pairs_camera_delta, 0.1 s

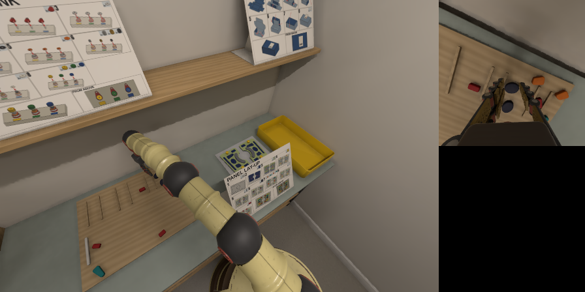R -410 143 960, 1 64 77, 52 -66 54, 37. Base. Camera 903, 1 -64 -77

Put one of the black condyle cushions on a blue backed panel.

position x=-2 y=+3 z=+3 rotation rx=+0.2 ry=-0.4 rz=+0.4 | base forward=+0 left=+0 turn_left=+0.0
